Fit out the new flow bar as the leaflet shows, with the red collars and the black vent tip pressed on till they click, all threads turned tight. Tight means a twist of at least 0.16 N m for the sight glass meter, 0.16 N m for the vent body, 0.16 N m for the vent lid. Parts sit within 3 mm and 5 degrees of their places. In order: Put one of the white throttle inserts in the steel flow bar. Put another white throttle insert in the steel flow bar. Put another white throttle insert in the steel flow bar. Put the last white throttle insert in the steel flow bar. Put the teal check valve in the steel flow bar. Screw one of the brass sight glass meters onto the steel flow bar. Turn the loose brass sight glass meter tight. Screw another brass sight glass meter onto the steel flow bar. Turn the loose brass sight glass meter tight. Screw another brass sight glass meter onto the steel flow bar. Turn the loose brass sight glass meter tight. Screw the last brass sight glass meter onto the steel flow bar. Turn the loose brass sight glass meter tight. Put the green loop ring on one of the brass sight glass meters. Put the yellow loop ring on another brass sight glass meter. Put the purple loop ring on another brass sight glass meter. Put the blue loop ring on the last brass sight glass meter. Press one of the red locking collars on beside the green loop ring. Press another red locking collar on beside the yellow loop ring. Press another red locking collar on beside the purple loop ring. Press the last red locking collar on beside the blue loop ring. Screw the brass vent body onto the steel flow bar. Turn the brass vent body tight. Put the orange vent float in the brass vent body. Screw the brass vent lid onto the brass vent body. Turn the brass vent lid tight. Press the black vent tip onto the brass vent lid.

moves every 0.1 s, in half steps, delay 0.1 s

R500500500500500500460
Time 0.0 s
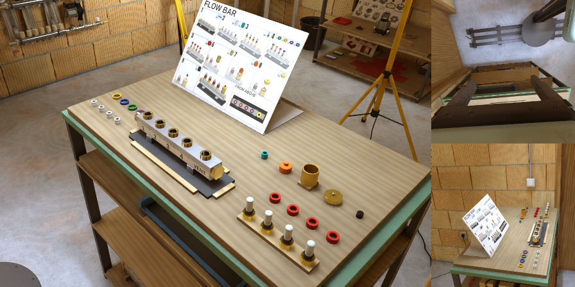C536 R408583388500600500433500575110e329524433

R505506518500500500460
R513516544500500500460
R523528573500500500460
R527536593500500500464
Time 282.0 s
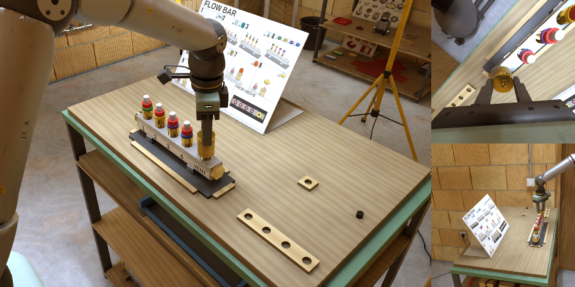C536 R498631435500600500505500600040e448534370

R498498499500614500500
R498498499500614500500
R498498499500614500500
R498498499500614500500
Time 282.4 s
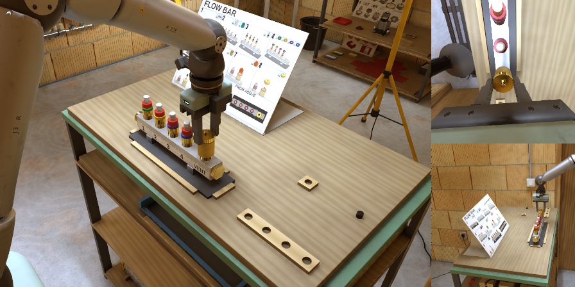C536 R498631435500600500579500561040e444534373

R500498500500614500500
R500498500500612500500
R500498500500600500500
R500498500500584500500
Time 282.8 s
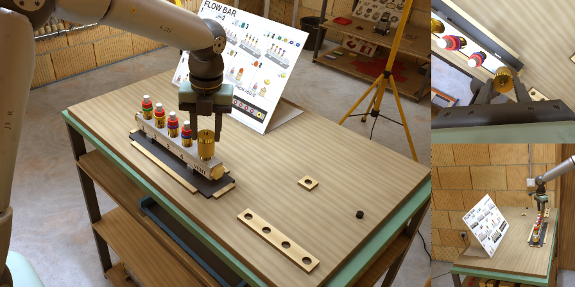C536 R498631435500600500600500490040e439535377

R500498500500562500500e482506515
R500498500500542500500
R500498500500520500500e488504511
R500498500500506500500
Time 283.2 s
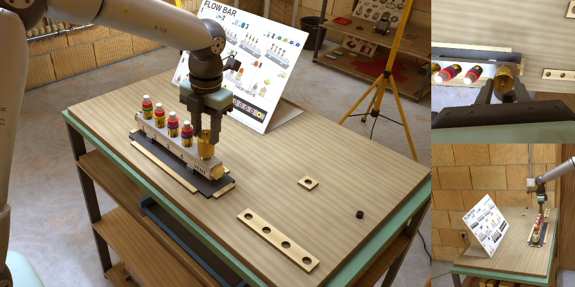C536 R498631435500600500577500436040e435537380

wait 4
R501496498
hold
hold
R501496498500500500512
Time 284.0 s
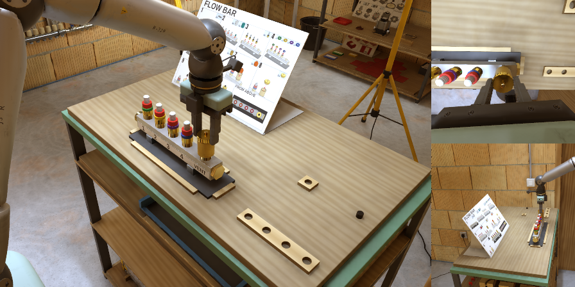C536 R498631435500600500575500434040e434537381

hold
hold
R499500502
R499500502500474500500
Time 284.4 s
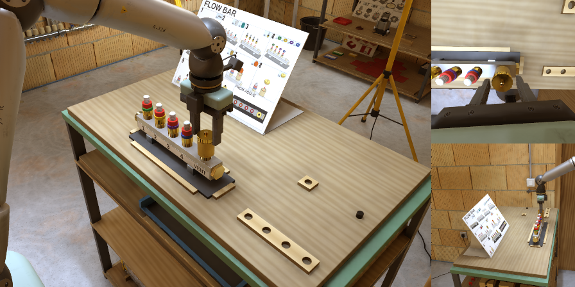C536 R498630434500600500575500434052e434537380

R500500500500428500500
R501500498500396500500
R500500500500388500500
R500500500500386500500
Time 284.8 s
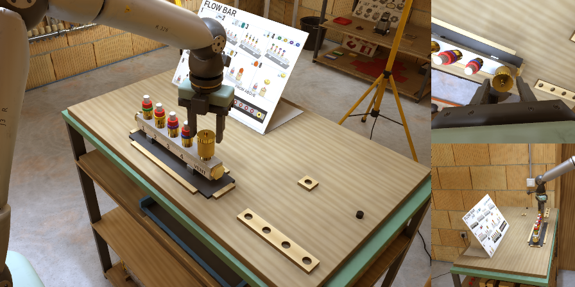C536 R498630435500600500597500474052e437536378

R500500500500386500500
R500500500500386500500
R500500500500386500500
R500500500500386500500
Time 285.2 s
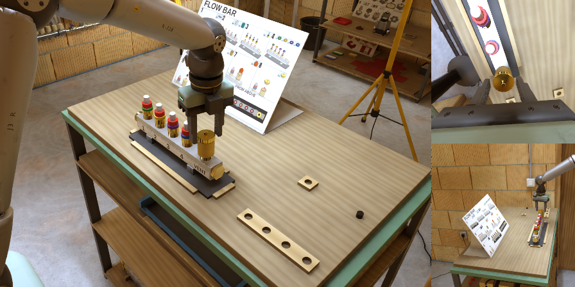C536 R498630435500600500582500557052e442534374

R500500500500386500500
R500500500500386500500
R500500500500386500500
R500500500500386500500
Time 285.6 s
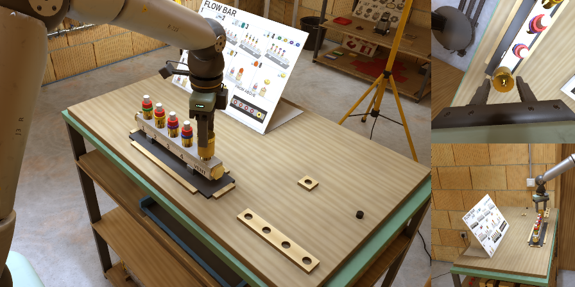C536 R498630435500600500510500600052e446533371

R500500500500386500500
R500500500500388500500
R500500500498388499500
R500500500498386499500
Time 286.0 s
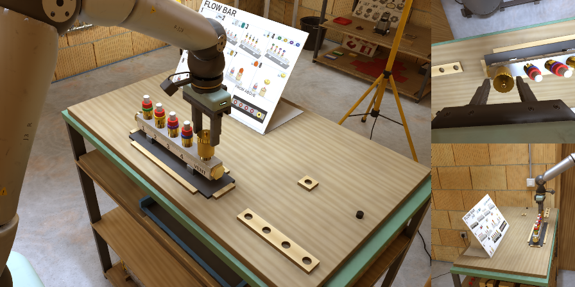C536 R498630435500600501431500572052e451533367

R500500500500386500500
R501500498500386500500
R500500500500386500500
R500500500500386500500
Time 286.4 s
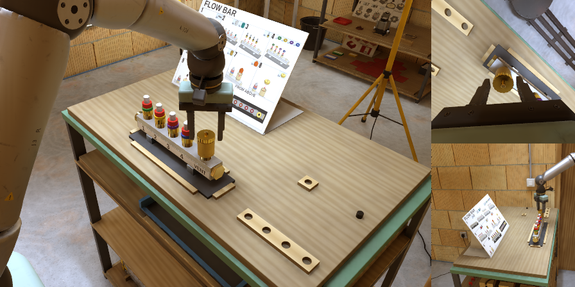C536 R498630434500600500400500494052e455533365

R500500500500386500500
R500500500500386500500
R500500500500386500500
R500500500500386500500
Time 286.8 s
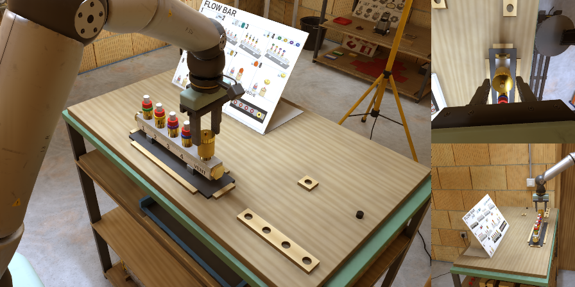C536 R498630435500600500440500420052e460534362

R500500500500386500500
R500500500500386500500
R500500500500386500500
R500500500500394500500
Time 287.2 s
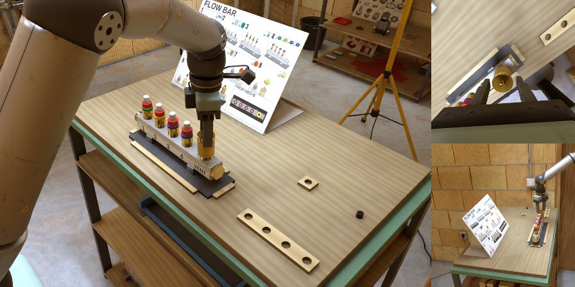C536 R498630435500600500523500403052e465535359

R500500500500408500500
R500500500500428500500
R500500500500450500500
R500500500500470500500
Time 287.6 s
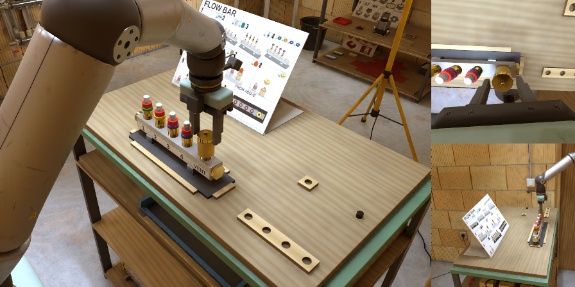C536 R498630435500600500580500440052e469537356

hold
hold
hold
hold
hold
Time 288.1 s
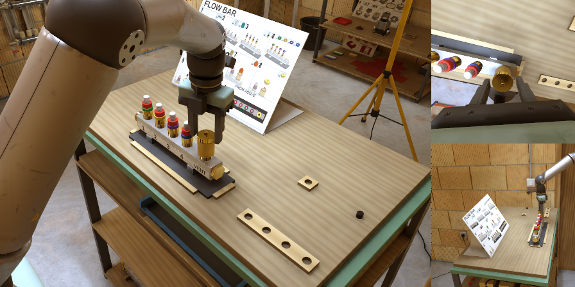C536 R498630435500600500587500451052e470537355

R500502500
hold
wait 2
R500500500500500500460
R500500500500500500460
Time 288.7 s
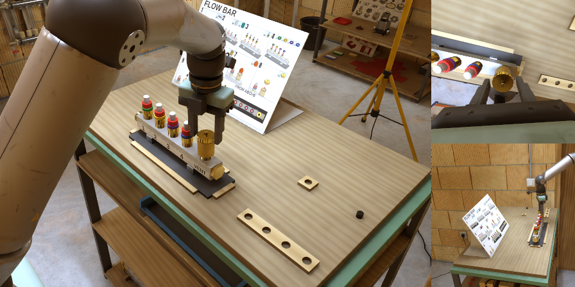C536 R498630434500600500587500451052e470537356

R500500500500500500460
hold
R500500500500526500500
R500500500500572500500
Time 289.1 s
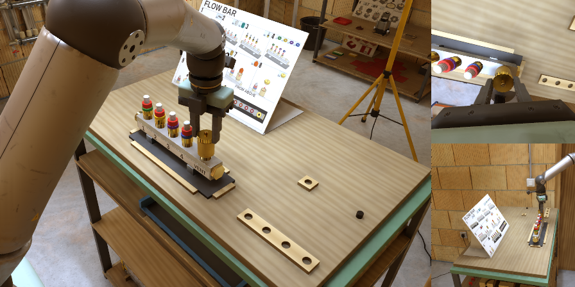C536 R498630435500600500586500449041e470537356

R500500500500602500500
R502500501500612500500
R503500499500614500500
R503500499500614500500
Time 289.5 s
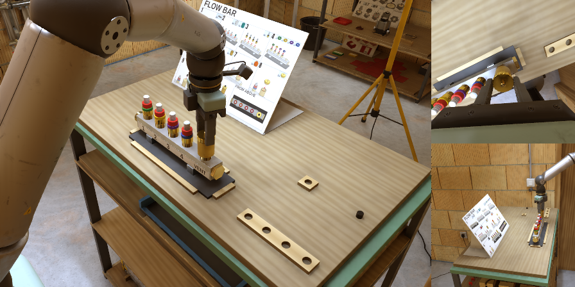C536 R498630435500600500538500407041e466536358

R503500499500614500500
R503500499500614500500
R501500496500614500500
R501500496500614500500
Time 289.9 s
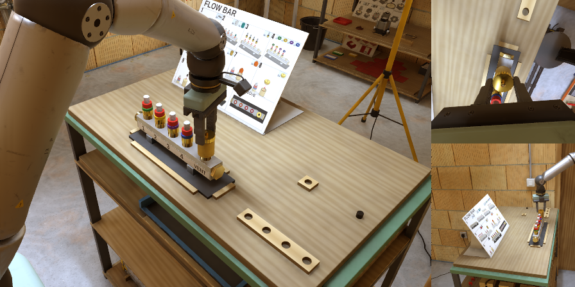C536 R498630435500600500445500417041e461534361

R501500496500616500500
R501500496500616500500
R501500496498614499500
R499500496498614499500
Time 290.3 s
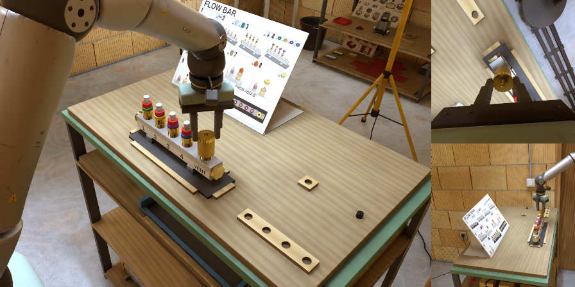C536 R498631435500600500401500489041e456534364

R499500496500614500500
R499500496500614500500
R499498496497614501500
R497498495497614501500
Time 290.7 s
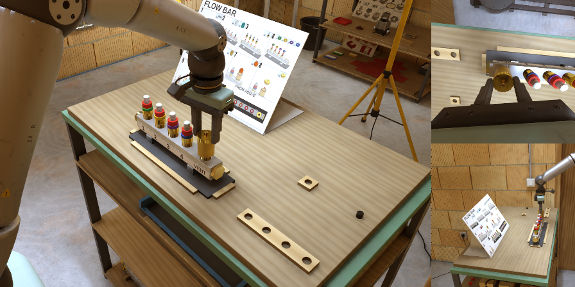C536 R498631435500600501427500568041e452533367

R497498495500614500500
R497498497500614500500
R497498497499614502500
R497498497499614502500
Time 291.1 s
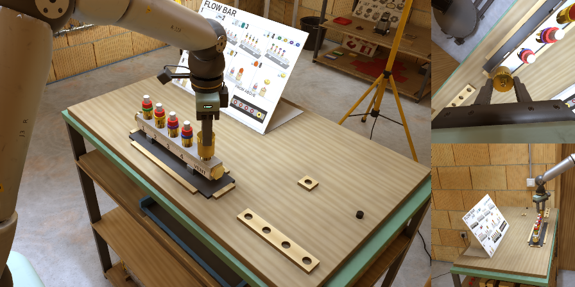C536 R499631435500600500494500600041e448533370

R496498499500614500500
R496498499500614500500
R498498499499614502500e475506519
R498498499500614500500
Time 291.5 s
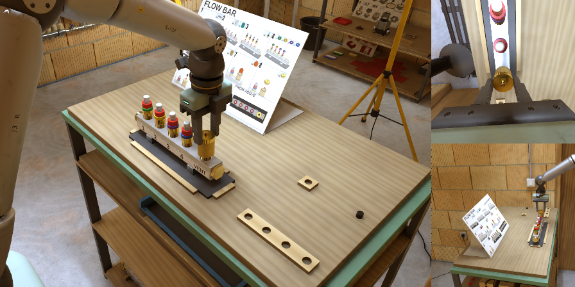C536 R498631435500600500579500561041e443534373

R498498499500614500500
R498498499500614500500
R500498500500606500500
R500498500500594500500
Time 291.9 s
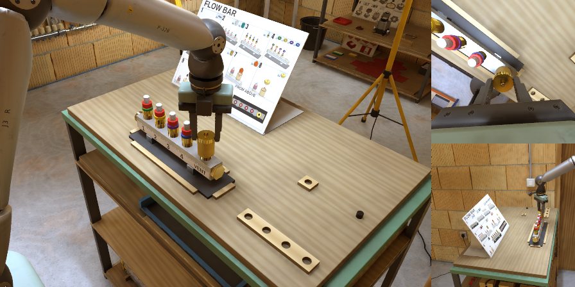C536 R498631435500600500598500481041e438535377

R500498500500576500500
R500498500500558500500
R500500500500536500500
hold
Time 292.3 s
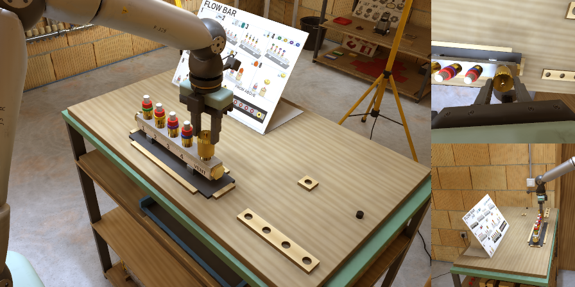C536 R498630435500600500578500437041e435537380

hold
R501500498500506500512
hold
hold
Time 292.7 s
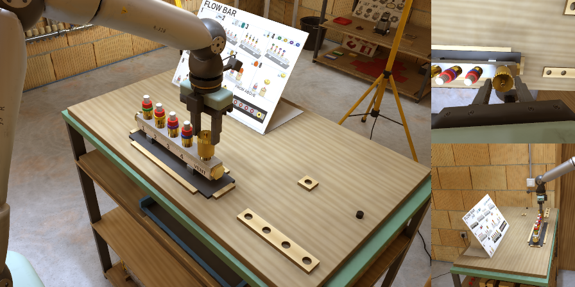C536 R498630434500600500576500435052e435537380

R499500502
R499494502500496500500
R503468499500478500500
R510440495500454500500
